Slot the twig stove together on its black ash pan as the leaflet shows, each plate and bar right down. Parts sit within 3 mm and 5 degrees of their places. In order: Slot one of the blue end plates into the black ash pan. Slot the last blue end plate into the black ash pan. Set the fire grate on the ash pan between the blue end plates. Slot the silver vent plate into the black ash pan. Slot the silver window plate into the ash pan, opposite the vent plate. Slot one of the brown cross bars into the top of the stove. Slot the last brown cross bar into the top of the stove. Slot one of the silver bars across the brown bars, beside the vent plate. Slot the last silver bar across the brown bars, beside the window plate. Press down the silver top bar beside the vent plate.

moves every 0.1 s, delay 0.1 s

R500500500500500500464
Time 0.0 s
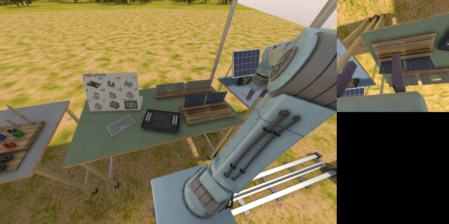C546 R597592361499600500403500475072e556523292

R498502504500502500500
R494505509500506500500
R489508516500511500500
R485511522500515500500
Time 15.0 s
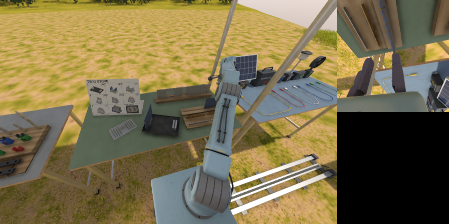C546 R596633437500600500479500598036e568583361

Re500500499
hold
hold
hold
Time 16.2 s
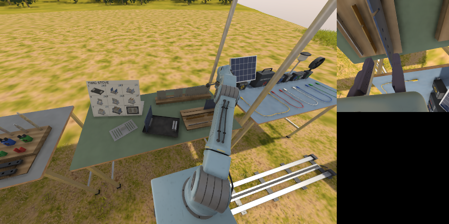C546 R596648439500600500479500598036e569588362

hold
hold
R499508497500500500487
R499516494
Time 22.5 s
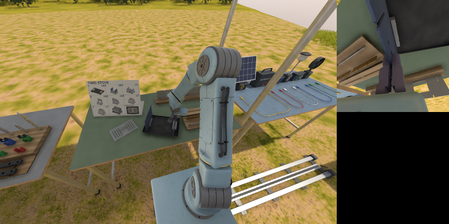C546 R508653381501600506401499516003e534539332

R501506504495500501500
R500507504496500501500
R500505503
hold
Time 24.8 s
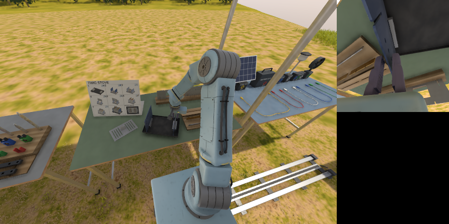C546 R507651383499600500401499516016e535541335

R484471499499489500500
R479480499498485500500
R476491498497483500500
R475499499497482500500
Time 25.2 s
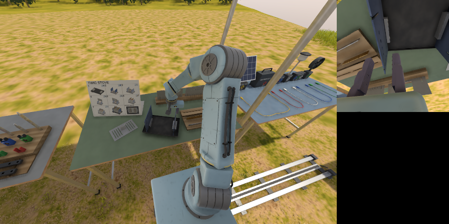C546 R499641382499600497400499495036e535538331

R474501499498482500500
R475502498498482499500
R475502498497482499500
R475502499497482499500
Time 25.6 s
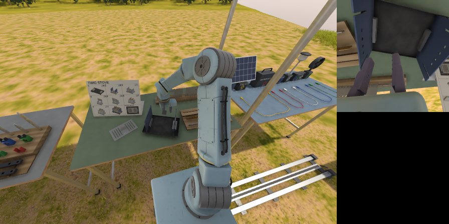C546 R488641381502600494405500468036e531541336

R475502499498482499500
R475502499498482499500
R475502499498482499500
R475502498498482499500
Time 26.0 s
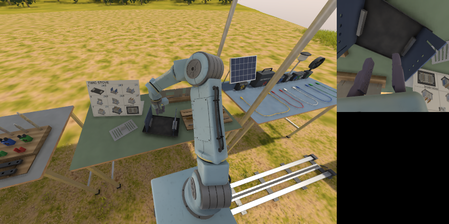C546 R477642381505599491418499443036e524546340

R475502498498482498500
R475502499499482498500
R474502499499482498500
R475502499498482498500
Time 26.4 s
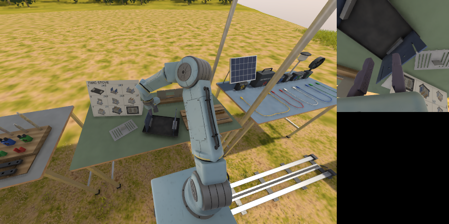C546 R467643380510599491434500425036e519549342

R475502500498482498500e484513508
R475502500499481498500
R475502499499481498500
R475502499499482498500
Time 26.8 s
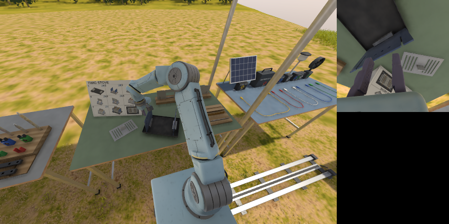C546 R456644380515599492457500410036e511554345

R475502499500482498500
R475502499500482498500
R475502499500482498500
R475502500500482498500
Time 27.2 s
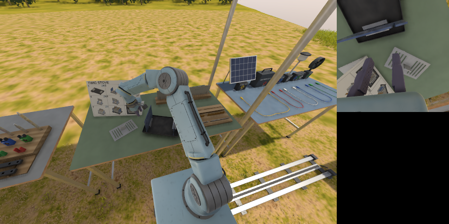C546 R444645379520598497487500401036e499560346

R475502500500482497500
R475502500500482497500
R475502500500482498500
R476501500500482498500
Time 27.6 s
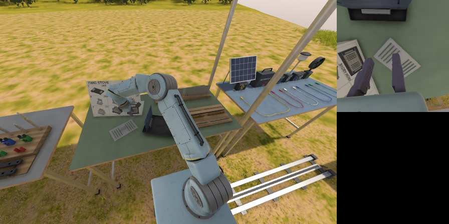C546 R434646379524597503511500401036e491564345

R475501500501482498500
R474503499501482498500
R474503500501482498500
R475507500501482498500
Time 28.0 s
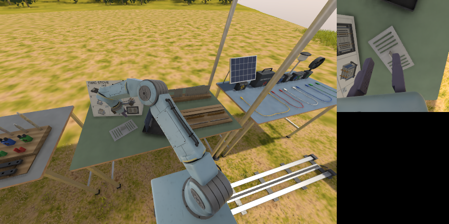C546 R423646379525596510538500407036e482569342

R476513500501483498500e482519498
R479524500501485498500
R482534501501488499500
R488538500501492499500
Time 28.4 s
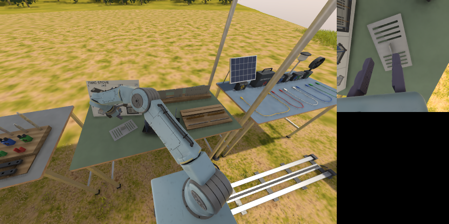C546 R413656379525595518560500420036e472580341

R493538500501495500500
R498531500
R500523500500499500500
R500512500
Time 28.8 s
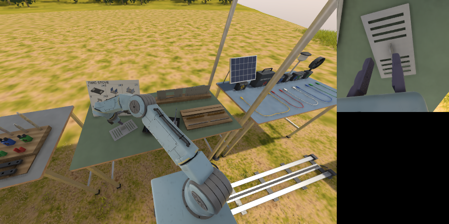C546 R411670379524595520564500423036e469588342

R499504500
hold
hold
R497508498499501501484
R495517497
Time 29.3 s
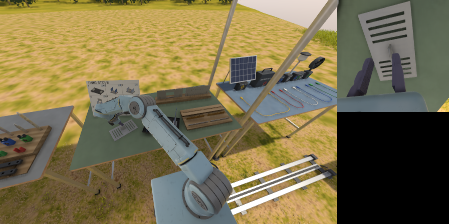C546 R411671379524595520564500423036e468590343

R496523498
R497521500
R497518502
R497514503e497515503
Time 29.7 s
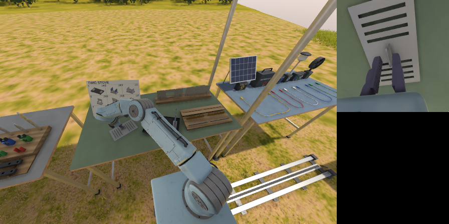C546 R409679378524595519563500422020e466595343

R499508503
R500502502
hold
R500500500500500500480
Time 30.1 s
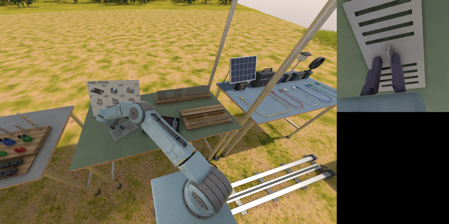C546 R408683379523595519563500422020e466599344

hold
hold
hold
hold
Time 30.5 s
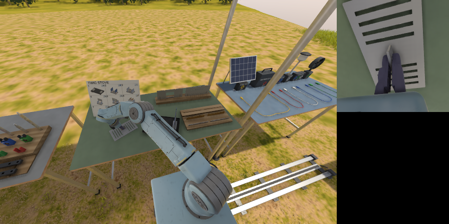C546 R408683379523595519563500422004e466599344

hold
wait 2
R500495500
R500488500
R500471500
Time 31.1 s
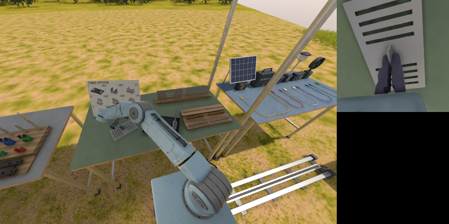C546 R409682379524595519563500422004e466598343

R502457500
R505447500500502501500
R509447501500503500500
R515448501500505500500e517466498
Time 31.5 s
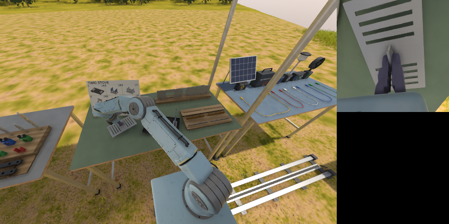C546 R410667379523596518562500422004e469588342

R521451501501507500500
R532456503501510500500
R540464503500513500500
R548475504500516499500
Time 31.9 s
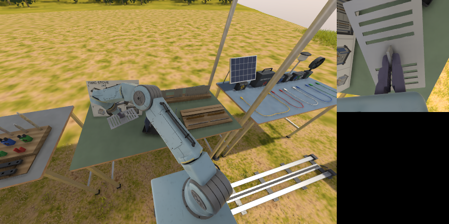C546 R419646380525595517554501416004e478572341

R553484505500517499500
R556489504500518500500e540475505
R556490504500518500500
R556491505500518499500
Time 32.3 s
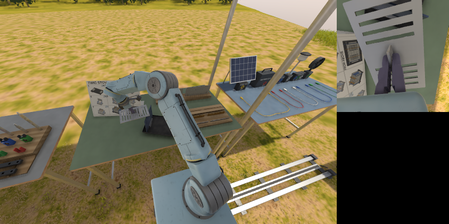C546 R441638382529595510531500405004e494559342

R555491504500518499500
R555493504500518500500
R553496504500517500500
R549503504500515499500e530492501
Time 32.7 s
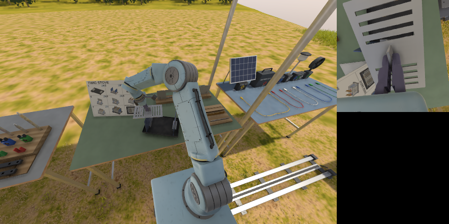C546 R465635384530595502504500400004e510550341

R543511504500513499500e525498504
R527517502500509500500
R512517501500504500500
R503510500
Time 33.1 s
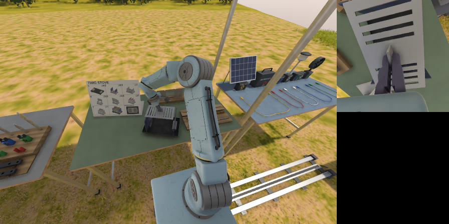C546 R483641386530595495484500401004e520549343

R501503500
hold
hold
R499503500500501500500
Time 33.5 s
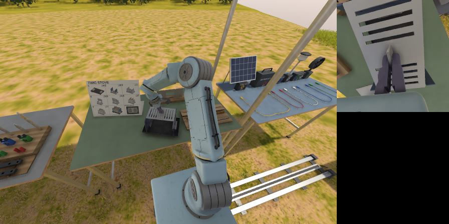C546 R484643386531595495484500401004e521550343

R499509500
R500515500
R500519500
R500526500
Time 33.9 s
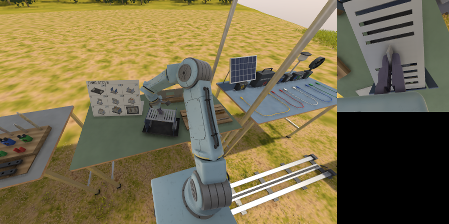C546 R484648386530595495483500401004e520553346

R499532500
R500534499
R500532500
R500527500
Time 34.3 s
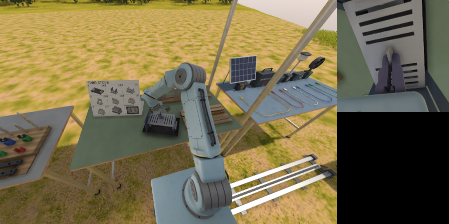C546 R484660386531595495483500401004e518558350

R499520500
R500512499
R500507500
R500502500
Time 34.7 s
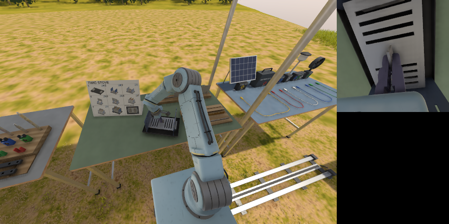C546 R484670386531595495483500401004e516564354

R500500500
hold
hold
R500501500500499500510
Re504502502
